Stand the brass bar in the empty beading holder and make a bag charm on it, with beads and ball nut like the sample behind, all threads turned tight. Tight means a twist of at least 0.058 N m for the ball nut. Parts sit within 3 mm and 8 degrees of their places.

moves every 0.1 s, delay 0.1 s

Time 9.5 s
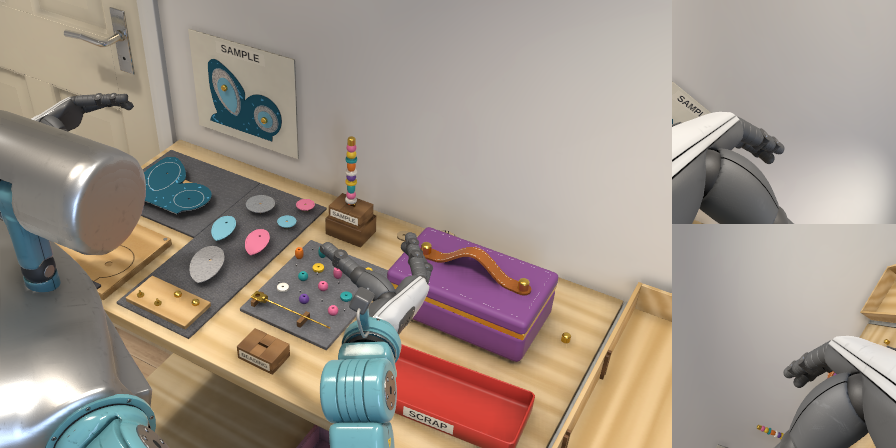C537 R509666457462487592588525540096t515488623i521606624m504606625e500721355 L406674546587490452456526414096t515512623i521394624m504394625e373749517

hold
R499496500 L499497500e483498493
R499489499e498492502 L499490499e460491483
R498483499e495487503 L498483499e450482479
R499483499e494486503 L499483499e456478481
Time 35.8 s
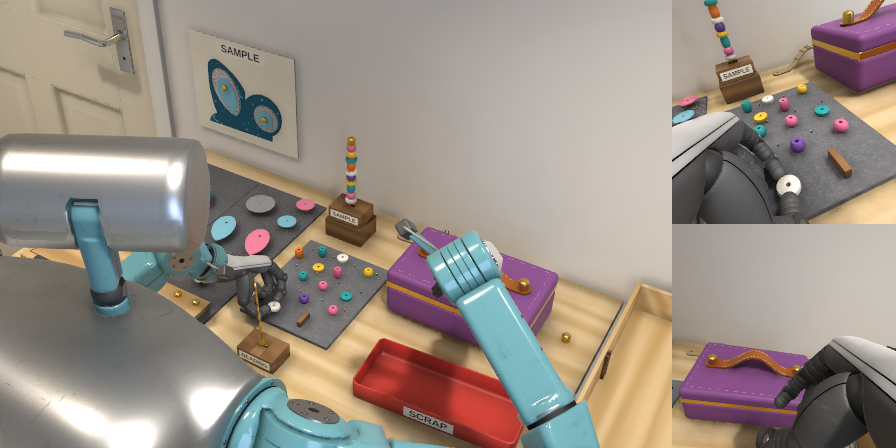C537 R538699477469587540579500562013t515527624i516567626m506544574e561695384 L472750519540588474446500416007t518469606i518437608m506457566e379740483

L497468492500505500500
L495463485500510500500i500502499m500500501
L493460479500514500500m500500501
L492458476500516500500
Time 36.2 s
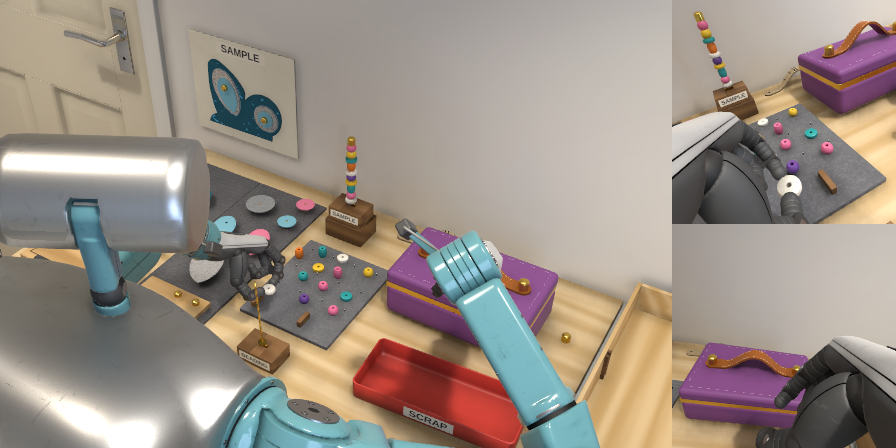C537 R538699477469587540579500562013t515527624i516567626m506544574e561695384 L470735514537588470437500422007t518469606i518438608m506456567e381737489

L492458476500516500500
L493461477500515500500
L495467480499513501500t500497499i501504499
L496475485499510501500m500500499e503482519
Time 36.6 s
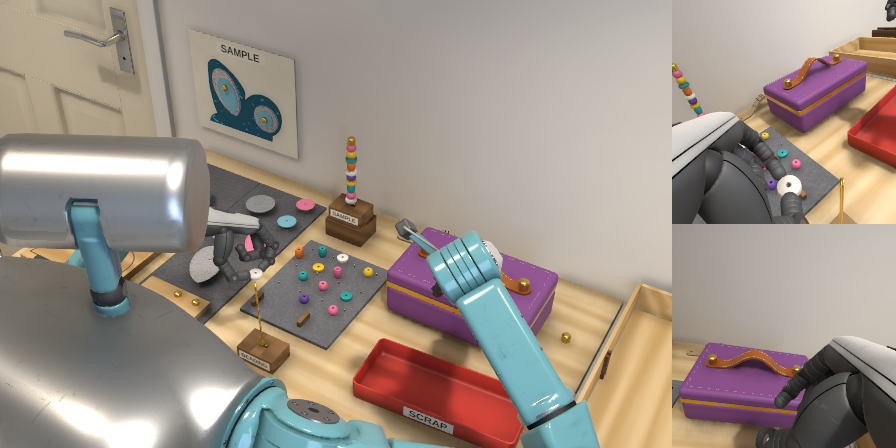C537 R538699477469587540579500562013t515527624i516567626m506544574e561695384 L466718504529588464421501438007t518469607i518438608m506456567e384731497

L497483490500507500500e498485515
L498491495t500498499i500503499
L500497499499501500500m500500501
hold
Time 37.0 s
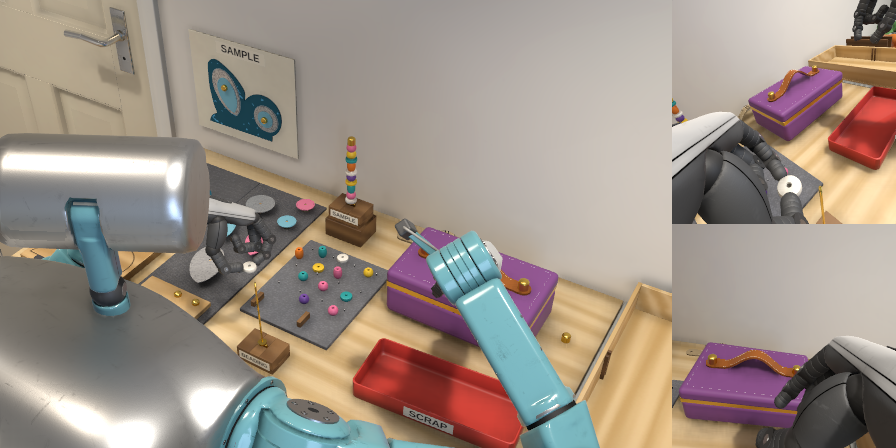C537 R538699477469587539579500562013t515527624i516567626m506544574e561695384 L465712500526588461417500445007t518469607i518438608m506456566e385725503

hold
hold
L502500494501500498500
L504500489502500497500
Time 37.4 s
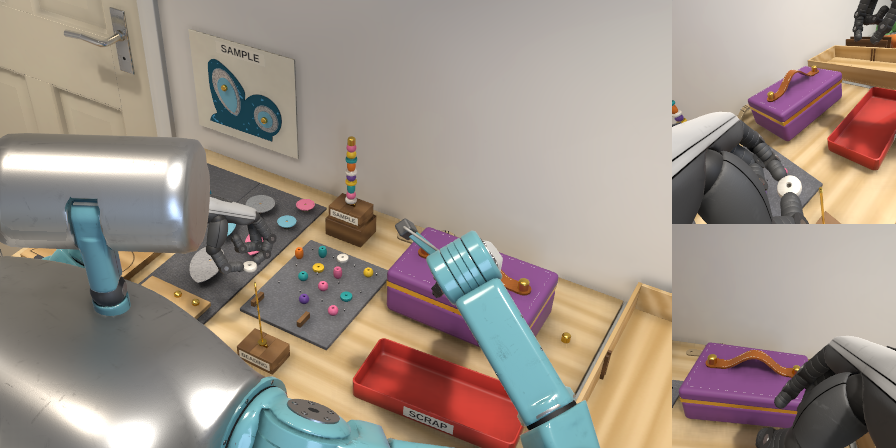C537 R538699477469587540579500562013t515527624i516567626m506544574e561695384 L465712500526588461417500445007t518469607i518438608m506456567e386725503

L505502487502500497500
L504503488501500498500
L503503492
L502502495
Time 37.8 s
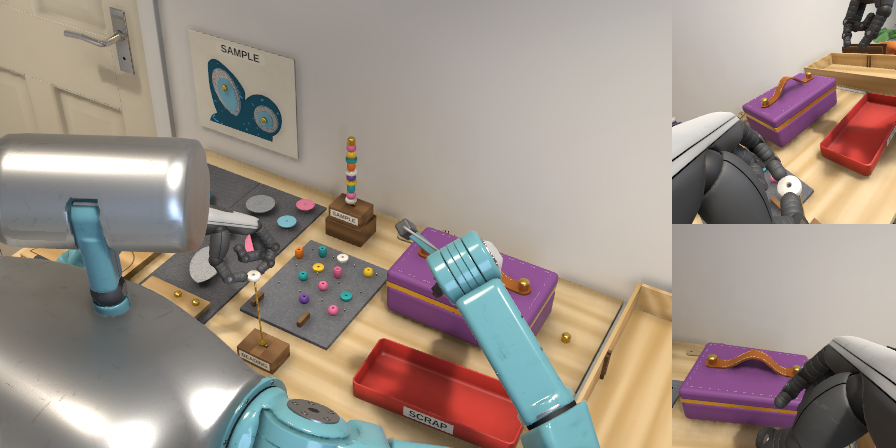C537 R538699477469587539579500562013t515527624i516567626m506544574e561695384 L467713495529588463417504445007t518469607i518438608m506456567e386728501

L501502497
L501502499
L500502500
L500503500
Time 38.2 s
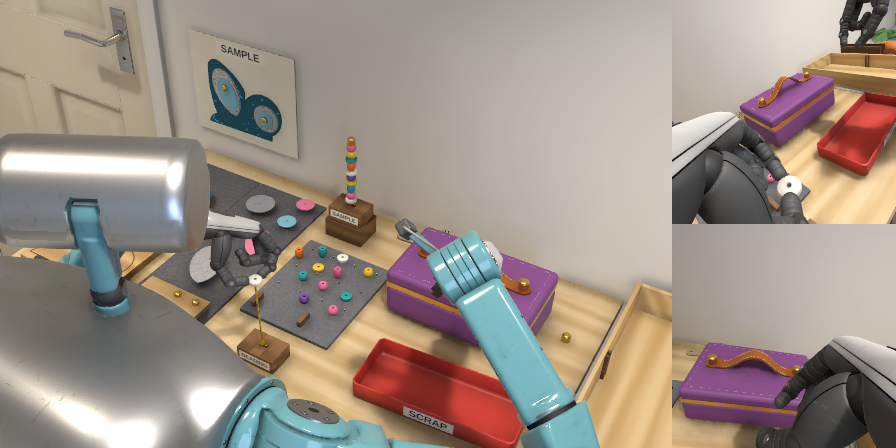C537 R538699477469587540579500562013t515527624i516567626m506544574e561695384 L468714494529588463417504445007t518469607i518438608m506456567e386728500

L500505501
L500506501
L500510501
L500514500
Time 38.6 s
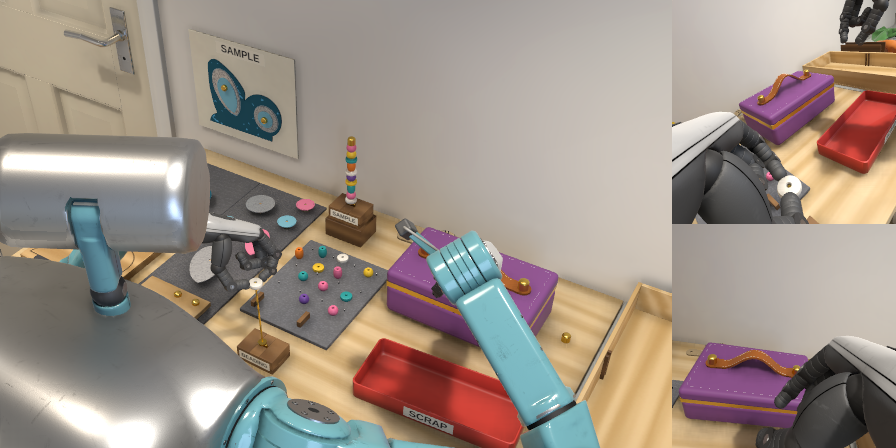C537 R538699477469587540579500562013t515527624i516567626m506544574e561695384 L468716494529588463417505445007t518469607i518438608m506456567e385729499

L501519501
L501524501
L501528501499500501500
L501531502
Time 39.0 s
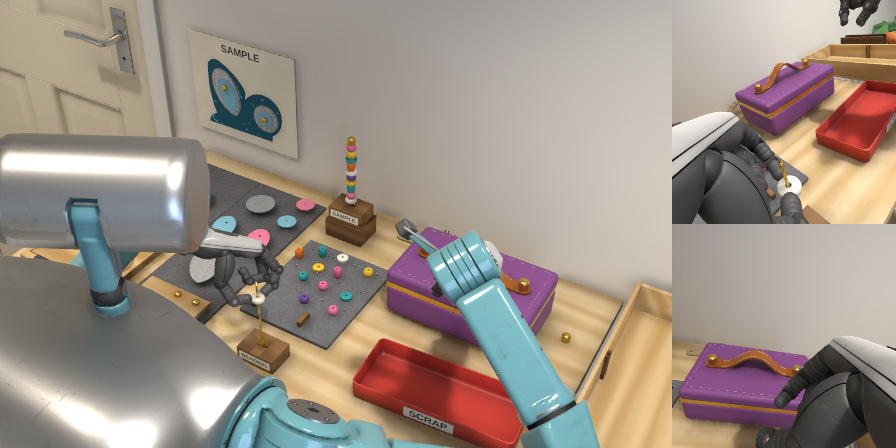C537 R538699477469587539579500562013t515527624i516567626m506544574e561695384 L468725495529588462416504445007t518469607i518438608m506456567e381732495

L501532502499500501500
L501531501498500501500
L500529501
L500526502
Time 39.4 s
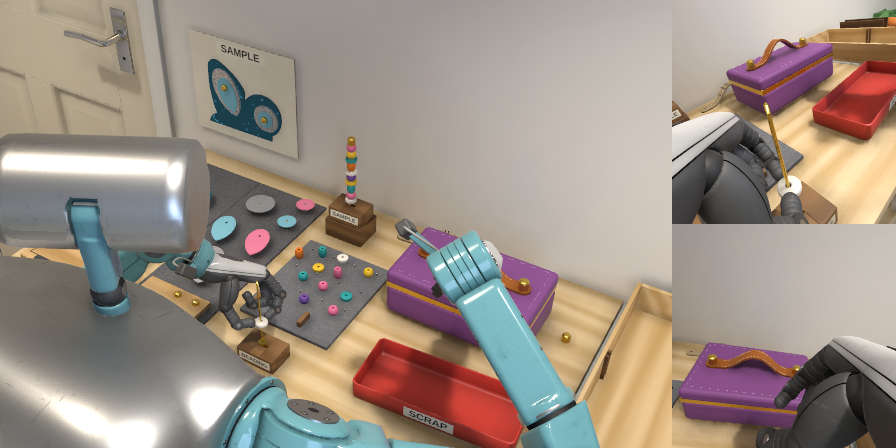C537 R538699477469587539579500562013t515527624i516567626m506544574e561695384 L469738495528587460416501445007t518469607i518438608m506456567e376736489

L500521502500500500500
L501515501t500499499
L501508500t500499500i500501500
L500504500t500501500i500499500
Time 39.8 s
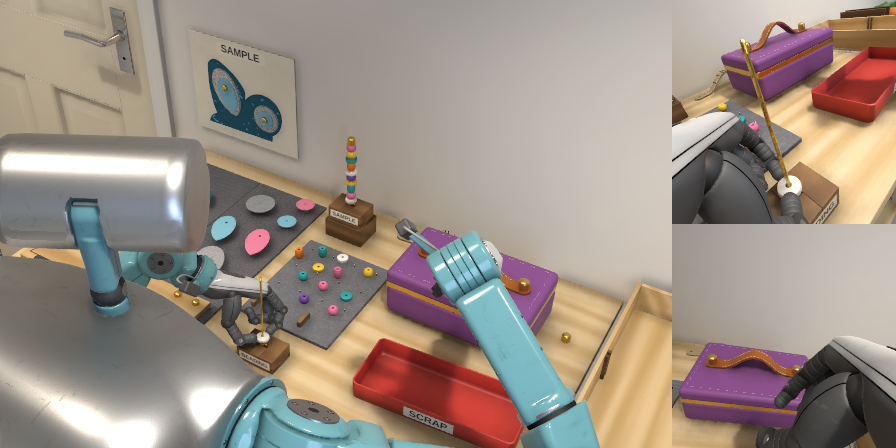C537 R538699477469587540579500562013t515527624i516567626m506544574e561695384 L469746496528587460416501445007t518469607i518438608m506456567e373738485

L500501500t500502500i500498500
Lt500503500i500497500
Lt500503500i500497500
Li499496500m500501503
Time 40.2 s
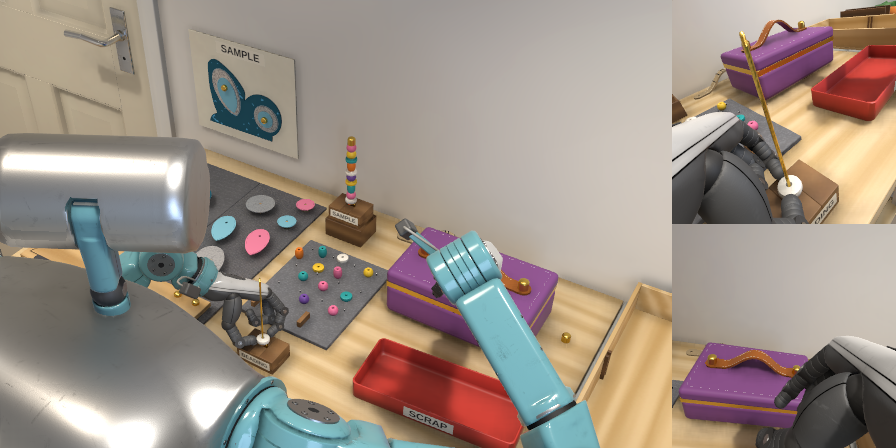C537 R538699477469587539579500562013t515527624i516567626m506544574e561695384 L469747496528587460416501445011t518472607i518436608m506456567e372738485

L500500500i499498499m500501505
L498500502i500499499m500501505
L494498508t499500500m500500504
L492497516499499500500t499499500i500501500
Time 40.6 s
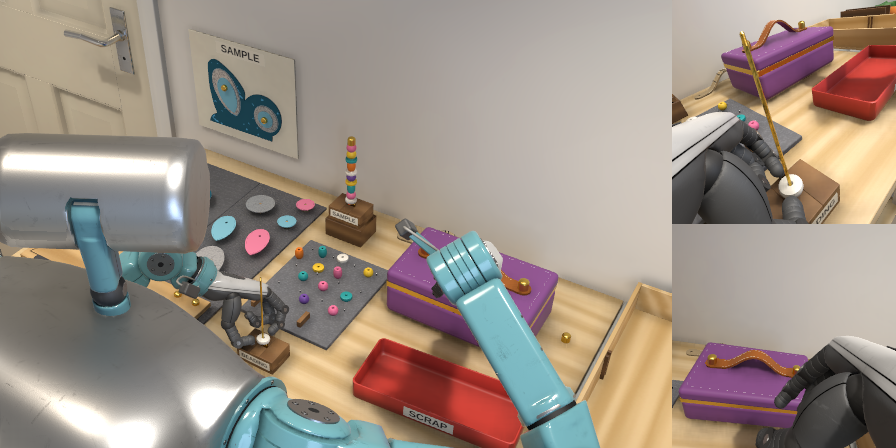C537 R538699477469587540579500562013t515527624i516567626m506544574e561695384 L468746496528587460416501445013t518473607i517433608m506457572e372738485

L493497524499496500500t500496499i501503499m500500499
L498498527500492500500t500499500i500501500m500500501
L507499526500487500500t500497499i500502499m500500499e512502500
L516500525500484500500t500501500i500500501m500500501
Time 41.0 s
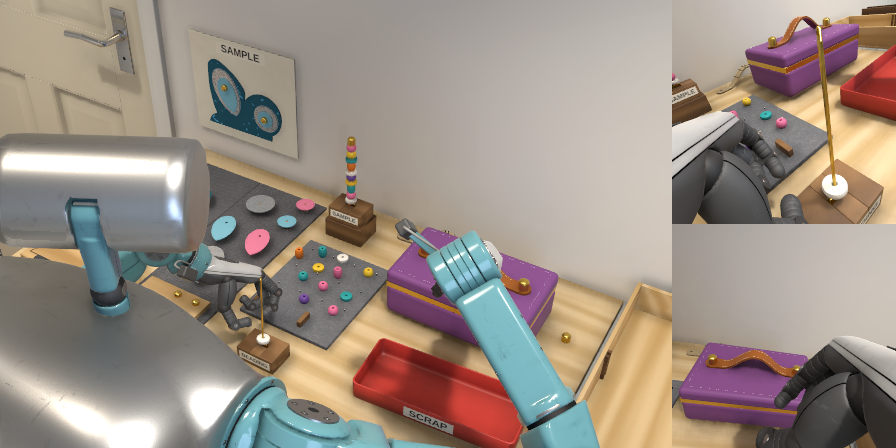C537 R538699477469587540579500562013t515527624i516567626m506544574e561695384 L467745507531587462421501438010t517471606i518435607m506457573e371736488

L519502525500483500500
L519502524500482500500
L519502524500482500500
L519502524500482500500
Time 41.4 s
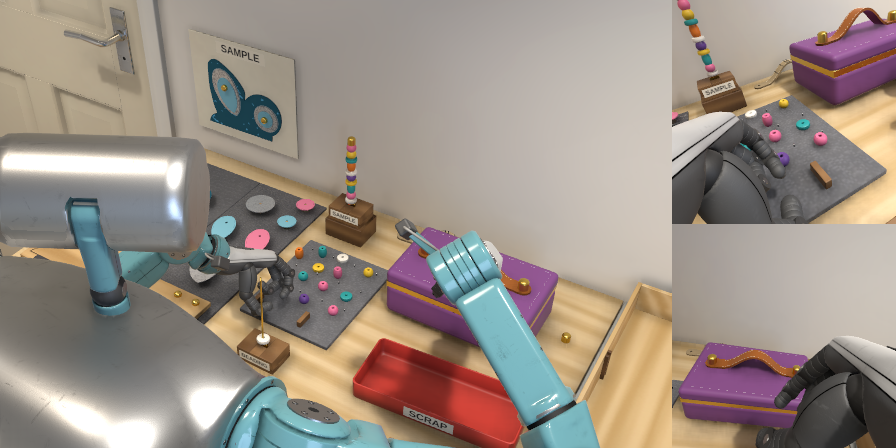C537 R538699477469587539579500562013t515527624i516567626m506544574e561695384 L475746517540587470439500421011t517472606i518435608m506457574e380738487

L519501524500482500500
L519501524501483500500
L519501523501483500500
L517502521500484500500e520495504
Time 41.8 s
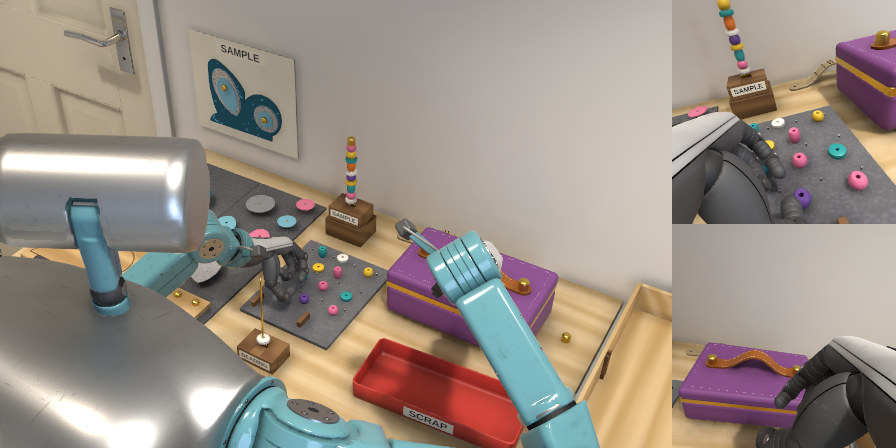C537 R538699477469587539579500562013t515527624i516567626m506544574e561695384 L483747528546587481461500408011t517472606i518435608m506457574e391738486

L514501517500487499500e511492511
L509501512501491499500e505493511
L504501506
L501500502500499500500
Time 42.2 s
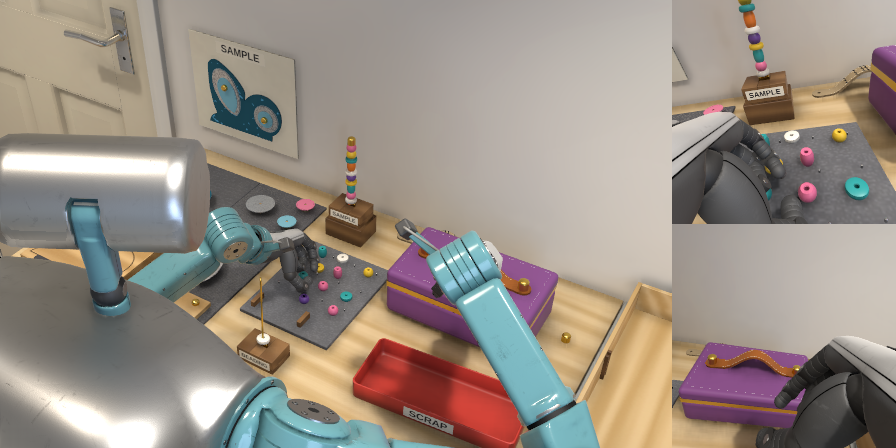C537 R538699477469587539579500562013t515527624i516567626m506544574e561695384 L489747535549586489477500403011t517472606i518435608m506457574e397736489

hold
hold
hold
L506502498e501496504
L511504497e502494508
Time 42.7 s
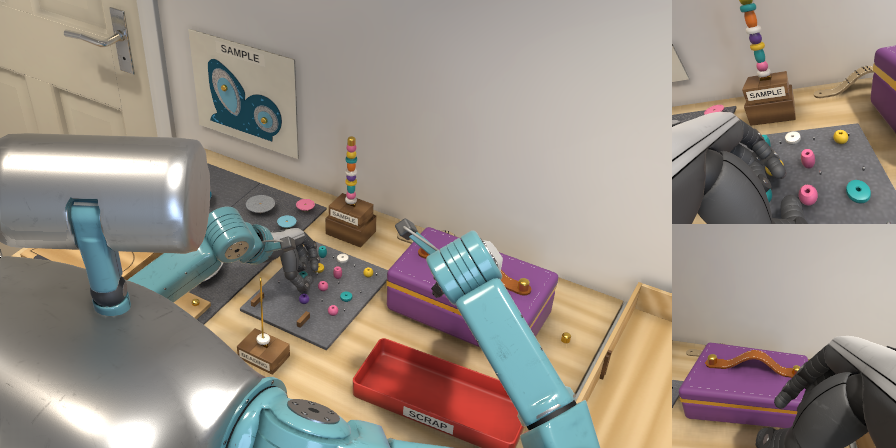C537 R538699477469587540579500562013t515527624i516567626m506544574e561695384 L489747535549586489478500403011t517472606i518435608m506457574e398736490

L512506498e504496505
L509509498e505499500
L506510498
L502511499
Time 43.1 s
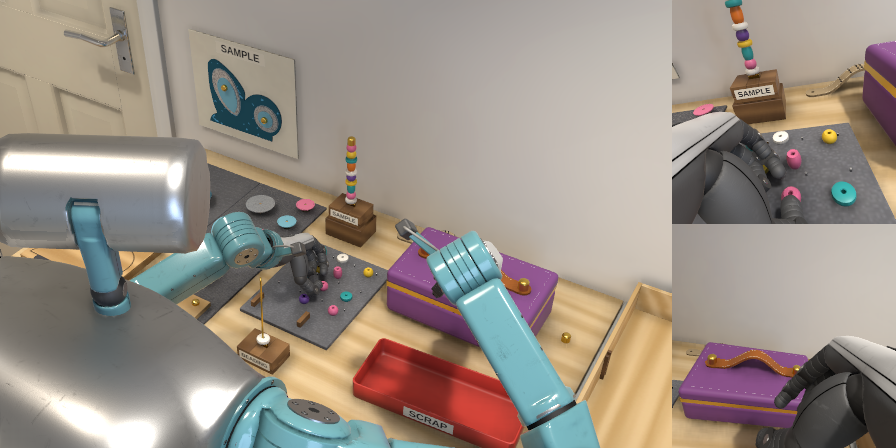C537 R539699477469587539579500562013t515527624i516567626m506544574e561695384 L493750534549586489477500403011t517472606i518435608m506457574e399734492

L500510500
L499507501
hold
L500502500
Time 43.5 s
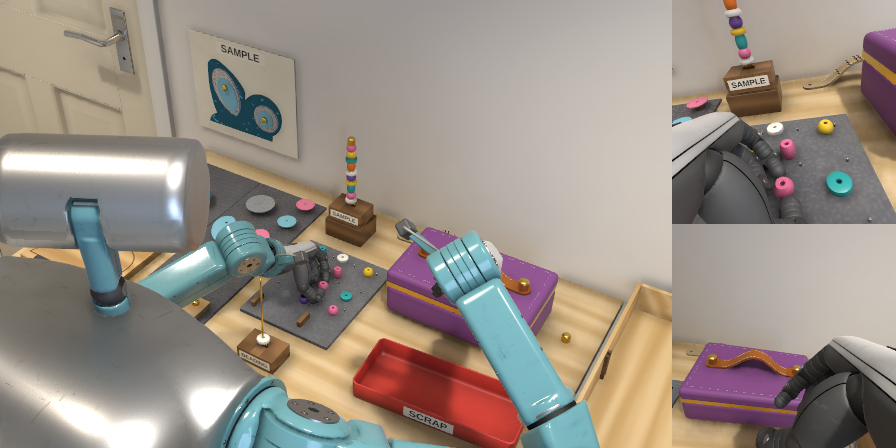C537 R538699477469587539579500562013t515527624i516567626m506544574e561695384 L494753534549586489477500403011t517472606i518435608m506457574e399735490

L500502500t500497500i500503500
Lt500495500i500505500
hold
Li500505500
Lt500501499i500501499
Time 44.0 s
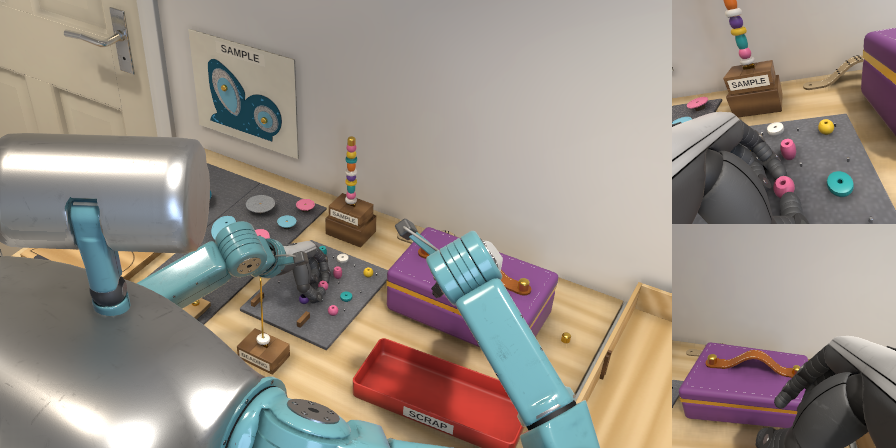C537 R538699477469587540579500562013t515527624i516567626m506544574e561695384 L494753534549586489477500403006t518469606i518438608m506457574e399735490

Lt500500499i501502498m500500498
Lt500499499m500500497
Lt500497499i500503499m500500497
Lt500498500m500500497
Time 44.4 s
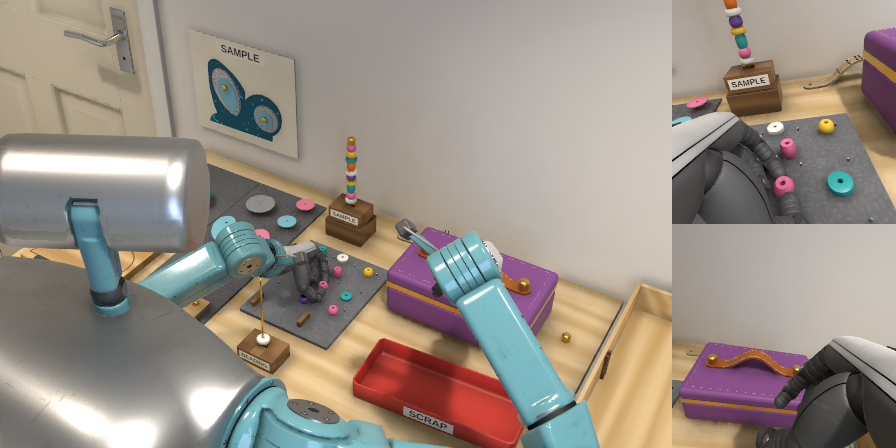C537 R538699477469587539579500562013t515527624i516567626m506544574e561695384 L494754534549586489477500403006t518469606i519439607m506457572e399735490

hold
Lm500500497
L500501500
L500498500
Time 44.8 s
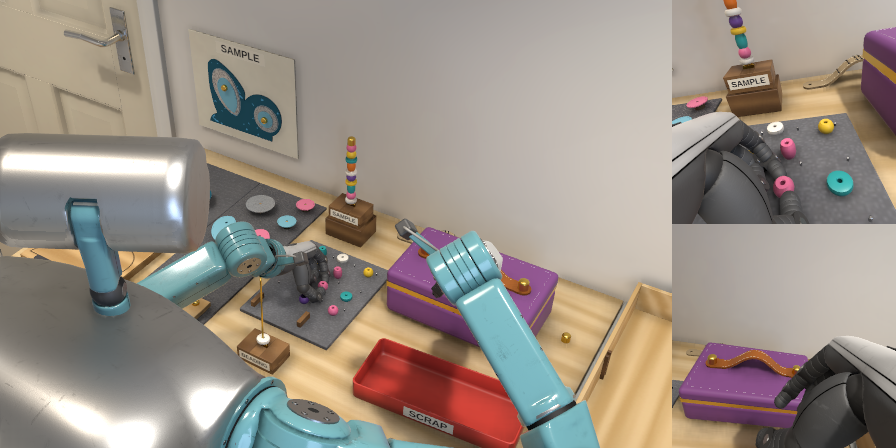C537 R538699477469587540579500562013t515527624i516567626m506544574e561695384 L494754534549586489477500403005t518468606i518439607m506457569e399735490

L500493500m500499498
L500485500t499499499m500499499
L499478499i500502500
L496474495500504500500m500500501
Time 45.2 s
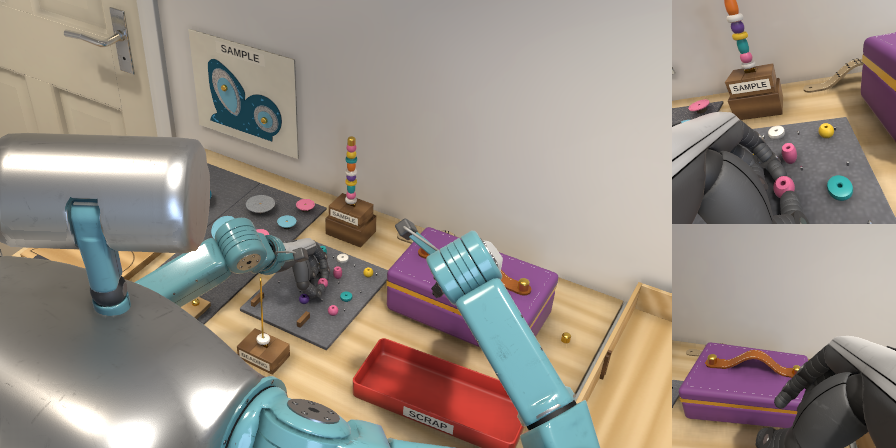C537 R538699477469587539579500562013t515527624i516567626m506544574e561695384 L494751534549586489477500403006t518468606i518439607m506456566e399734491

L491472489500508500500
L484473481500513500500
L480474476500516500500
L479475473500518500500
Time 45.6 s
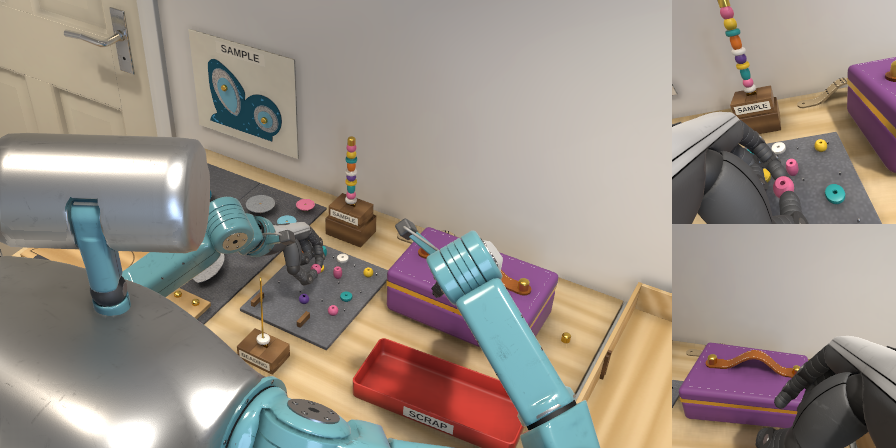C537 R538699477469587540579500562013t515527624i516567626m506544574e561695384 L490739529548586484467500406006t518468606i518439608m506456567e396732494

L478475472500518501500
L478475473499518501500e481491512
L478475473499519500500
L478475473499519500500t500498499i501504498
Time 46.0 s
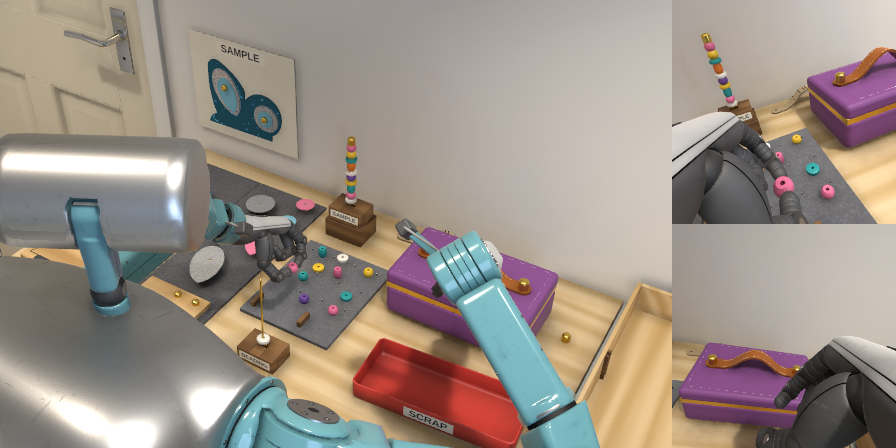C537 R538699477469586540579500562013t515527624i516567626m506544574e561695384 L480728517542587473444501417006t518468606i518439608m506456567e388730498

L479475473499518500500m500500499
L480476474500517500500
L482479476500516500500
L486484482499513501500
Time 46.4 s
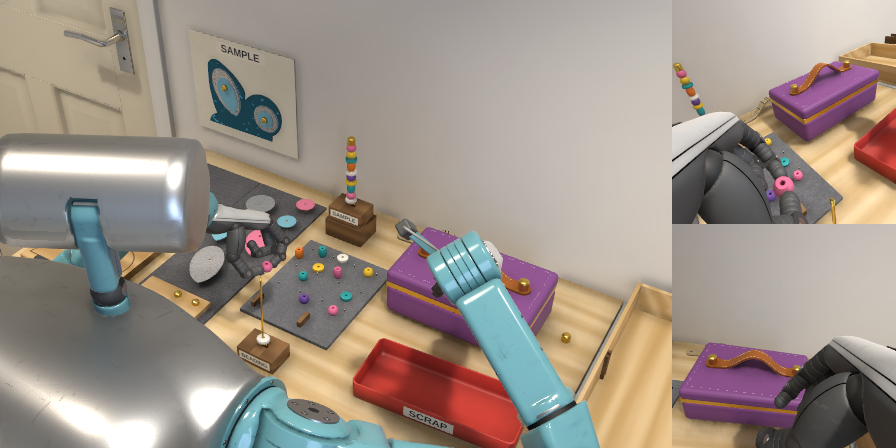C537 R538699477469587540579500562013t515527624i516567626m506544574e561695384 L471718505533587463425501434005t518468606i518439608m506456567e382726502

L490488488499509501500
L495494494i500503499
Lm500500501
hold
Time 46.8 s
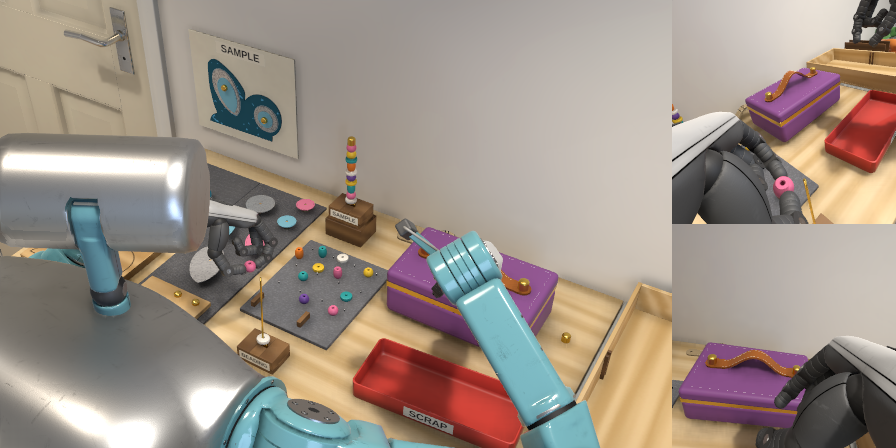C537 R538699477469587539579500562013t515527624i516567626m506544574e561695384 L466713499527587459416500445005t518468606i518439608m506456566e382724504

L500500500
Lm500500501
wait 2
L504500497498501500500
L508500494496501500500
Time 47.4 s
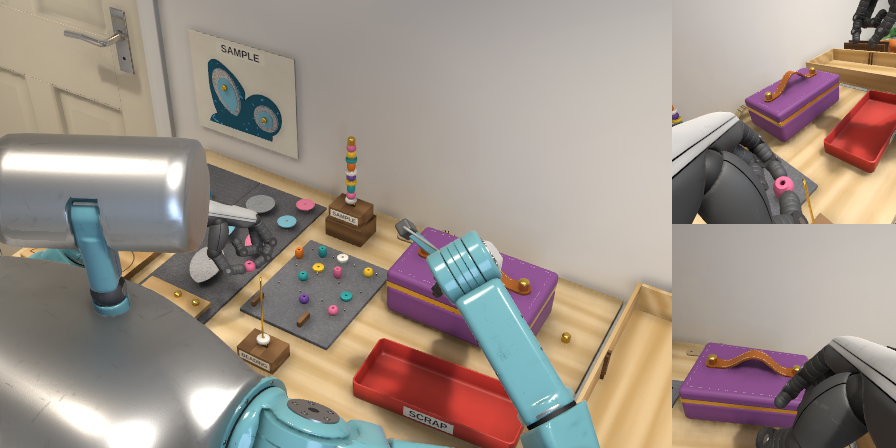C537 R538699477469587540579500562013t515527624i516567626m506544574e561695384 L466713499527587458417500445005t518468606i518439608m506456568e382724504

L509500493496500501500
L508501494496499501500
L506502496
L504502497
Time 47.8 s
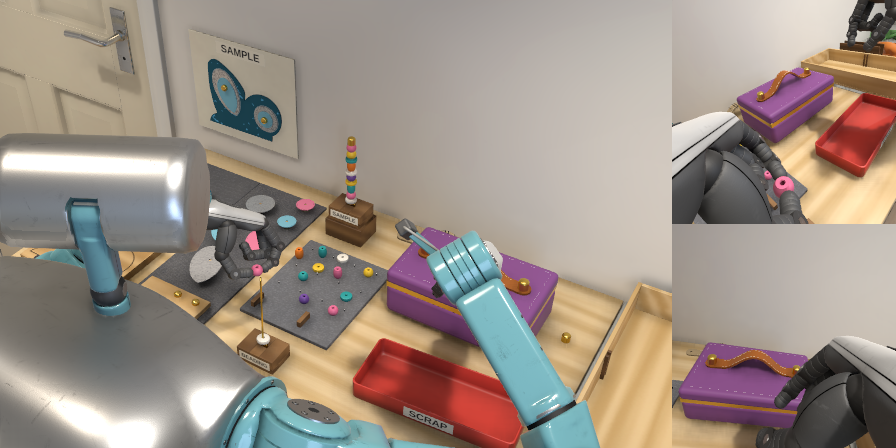C537 R538699477469587539579500562013t515527624i516567626m506544574e561695384 L469713497526584453416496445005t518468606i518439608m506456568e385724504

hold
L501502499
L500503500
L500504500
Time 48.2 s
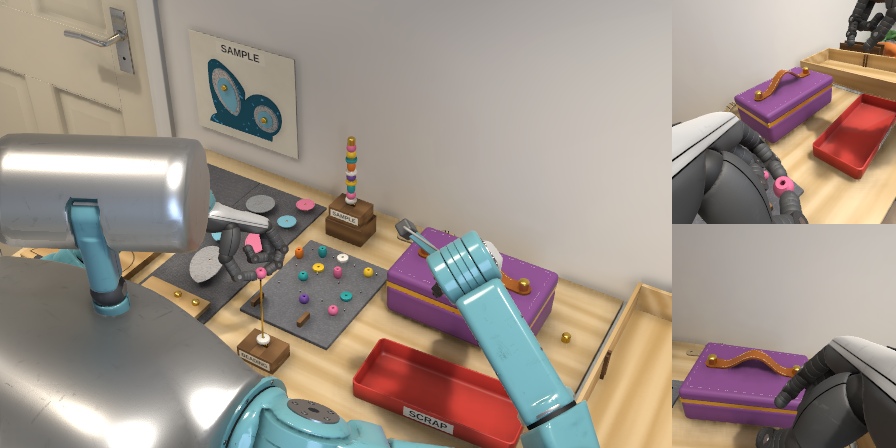C537 R538699477469587540579500562013t515527624i516567626m506544574e561695384 L470713496527584453417496445005t518468606i518439608m506456568e386725504

L500504500
L500506499
L499509499
L499513499
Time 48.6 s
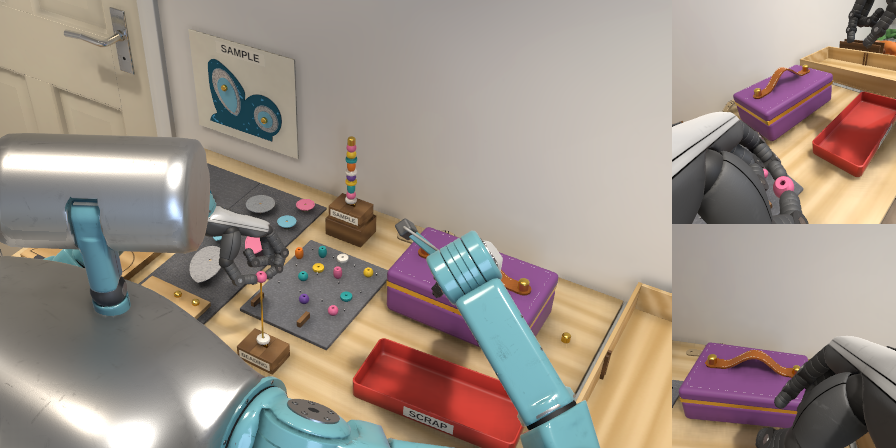C537 R538699477469587540579500562013t515527624i516567626m506544574e561695384 L470715496527584453417496445005t518468606i518439608m506456568e385726503

L499518500501500500500
L500522499
L499526499501500499500
L499529499
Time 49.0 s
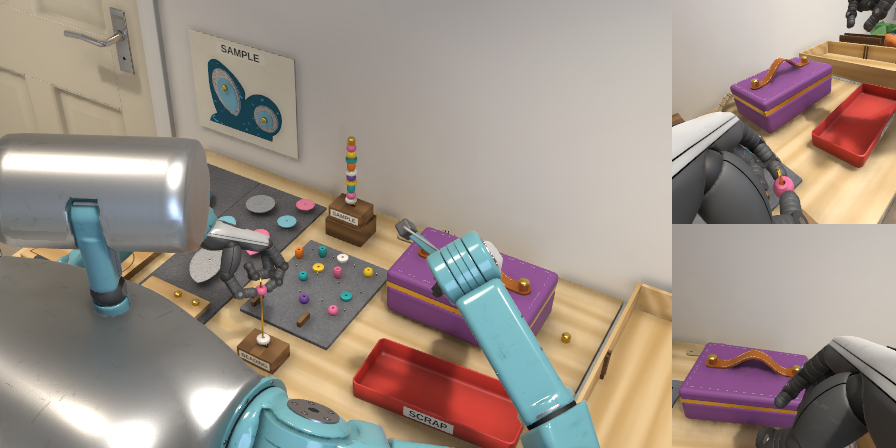C537 R538699477469587539579500562013t515527624i516567626m506544574e561695384 L470723495527584454416496445005t518468606i518439608m506456568e381729499

L499530499501500499500
L499529498502500500500
L499527498
L499524499501500499500
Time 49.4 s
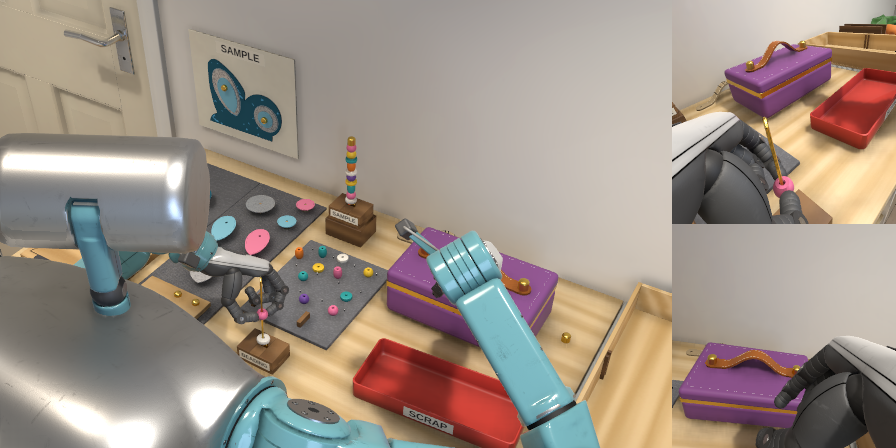C537 R538699477469587539579500562013t515527624i516567626m506544574e561695384 L470735495527585455416498445005t518468606i518439608m506456568e375733493

L499519499
L499514499t500499499i501502499
L500508499t500499500i500501500
L501504500t500501500i500499500
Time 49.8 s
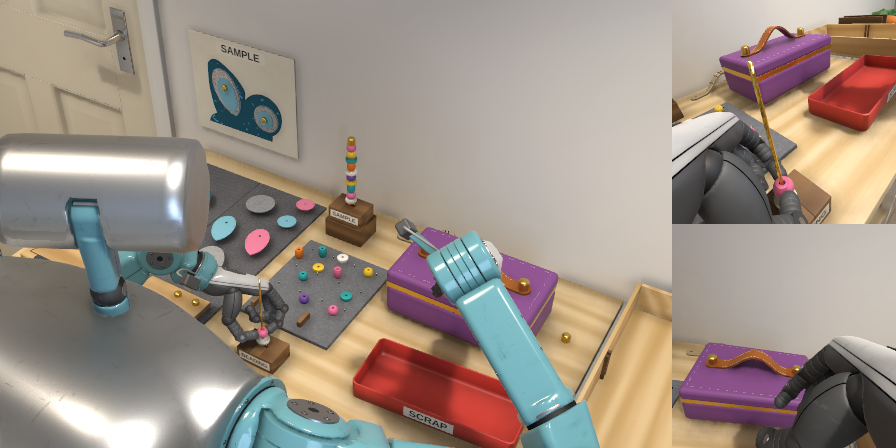C537 R538699477469587539579500562013t515527624i516567626m506544574e561695384 L469744494528585456416499445005t518468606i518439608m506456568e371736489

Lt500502500
Lt500502500i500498500
Lt500503500i500497500
Lt500503500
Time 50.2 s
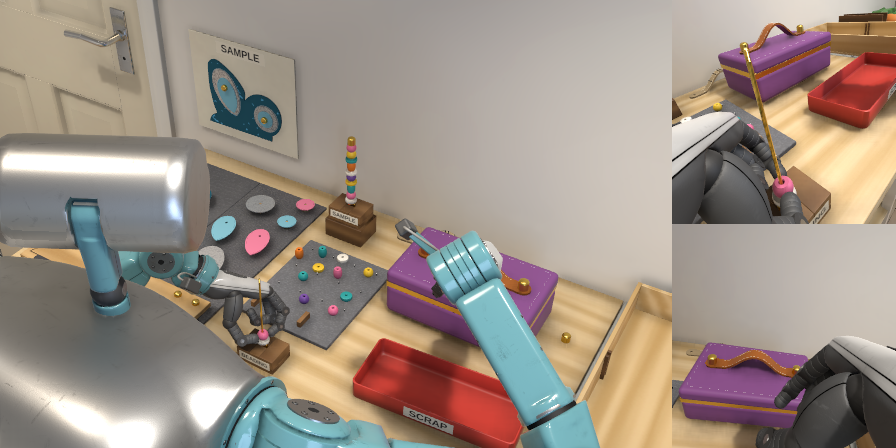C537 R538699477469587540579500562013t515527624i516567626m506544574e561695384 L470745494528585456416499445007t518469606i518438608m506456568e371736488

Li499497500m500500503
L498499503m500500504
L494498510m500500505
L491497518t499499500i500502499m500500504
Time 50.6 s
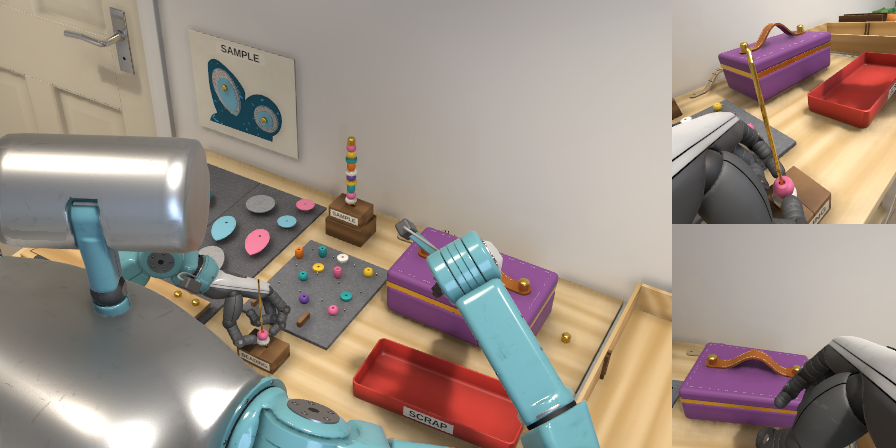C537 R538699477469587540579500562013t515527624i516567626m506544574e561695384 L469745495528585456416499445012t518472606i517434608m506456570e371736488

L491497525500499500500t500497499i501504498m500500501
L497498533500498500500t499500500i500501499m500500501
L508500540500496499500t500498499i500502499m500500499
L516502545499494499500t500500501i500499501m500500501
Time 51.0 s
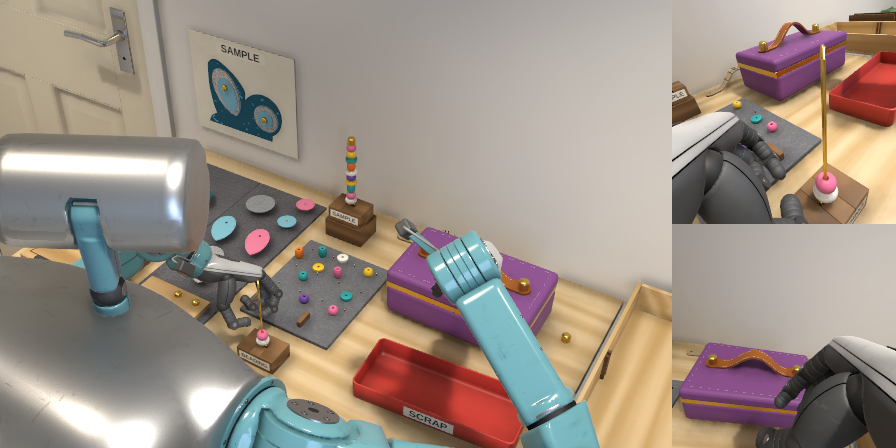C537 R538699477469587540579500562013t515527624i516567626m506544574e561695384 L466744505529585456417499444009t518471606i518436607m506456573e369733492

L519504547499494499500
L519504547499494499500
L519503547500494499500
L519503547500493498500
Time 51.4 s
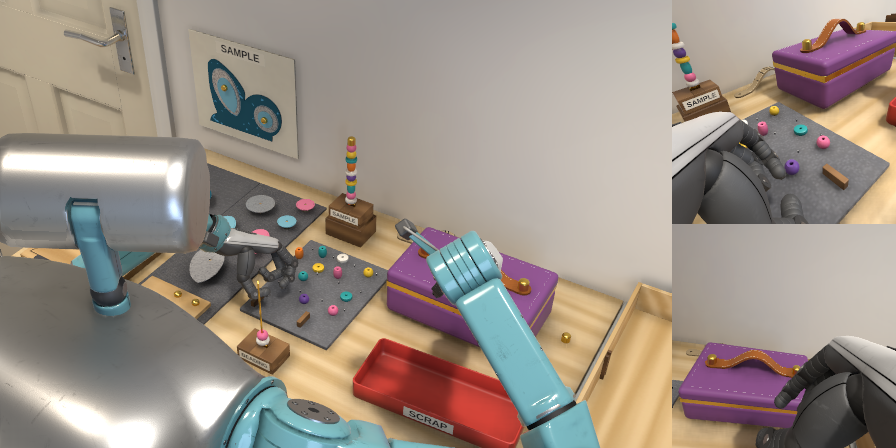C537 R538699477469587539579500562013t515527624i516567626m506544574e561695384 L474745525534584457422499438010t518471607i518436608m506456574e379730498

L520504547500493498500
L519504546499494499500
L517503542500494499500
L514502535500495499500
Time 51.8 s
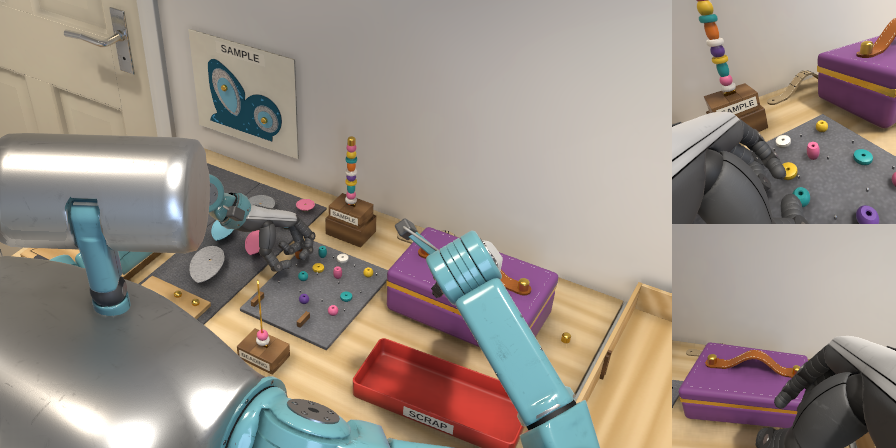C537 R538699477469587539579500562013t515527624i516567626m506544574e561695384 L482746545539582458428499431010t518471607i518436608m506456574e391724504

L510502526500496500500
L507502516
L504501507
L501500502501499500500
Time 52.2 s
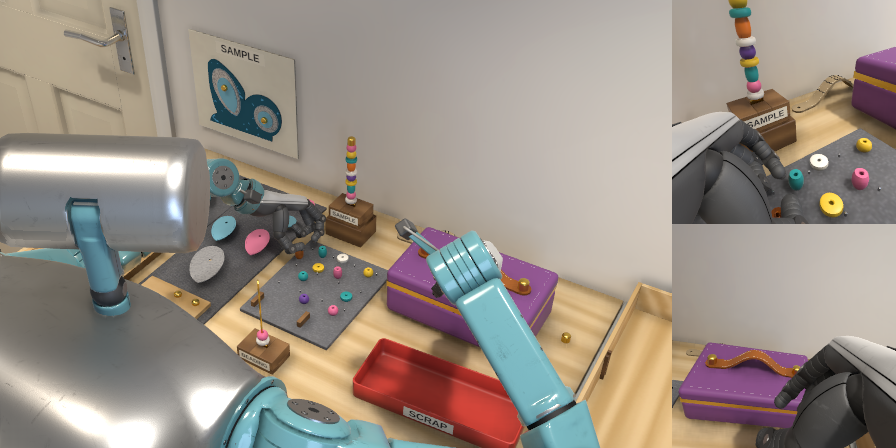C537 R538699477469587540579500562013t515527624i516567626m506544574e561695384 L487747556541582460431499427010t518471607i518435608m506456574e400718508

hold
hold
hold
L506501499502500501500
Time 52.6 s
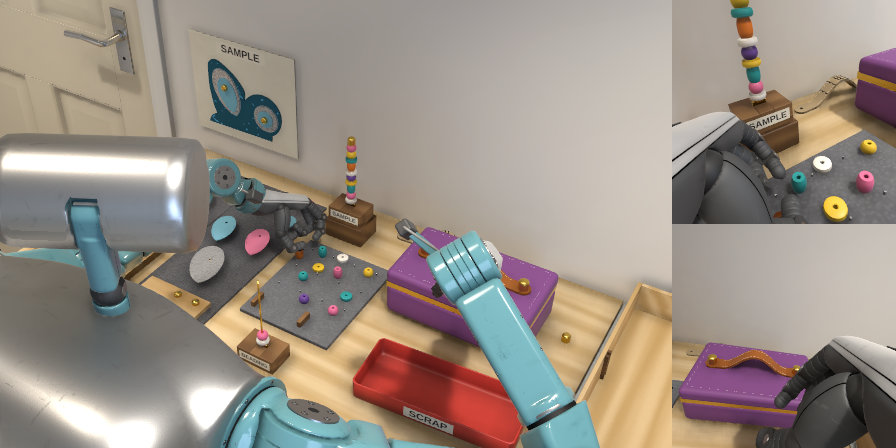C537 R538699477469587540579500562013t515527624i516567626m506544574e561695384 L487747557542582461432500427010t518471607i518435608m506456574e400718508

L512503499503500503500
L515505499504500504500
L514507499504500504500
L508509499
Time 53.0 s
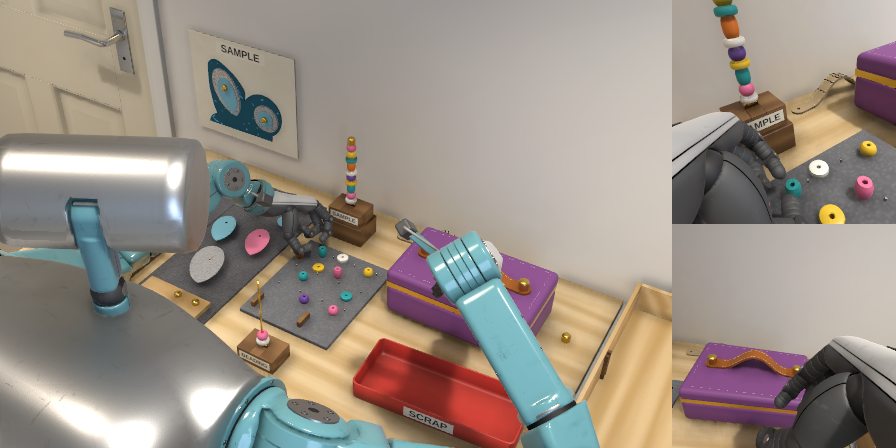C537 R539699477469587539579500562013t515527624i516567626m506544574e561695384 L491748557539585464432500427010t518471607i518435608m506456574e404717507

L503510499
L500509500
L500507500
hold
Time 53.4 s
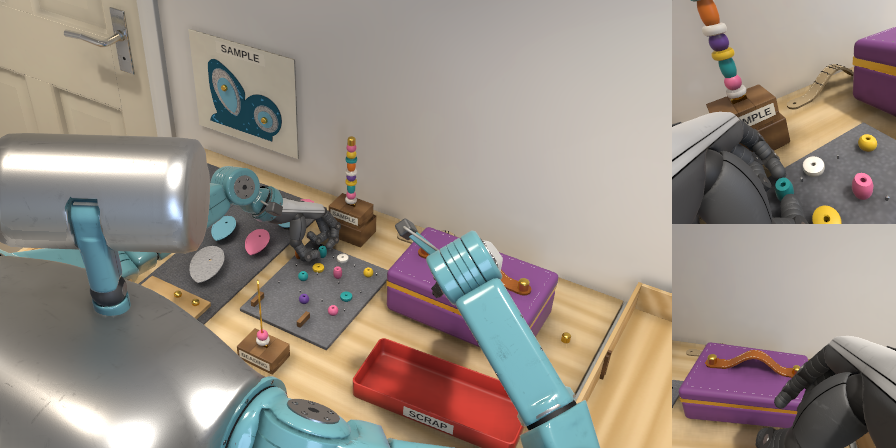C537 R538699477469587539579500562013t515527624i516567626m506544574e561695384 L493752557537586466432500427010t518471607i518435608m506456574e406717507

L500502500
hold
Lt500495500i500505500
hold
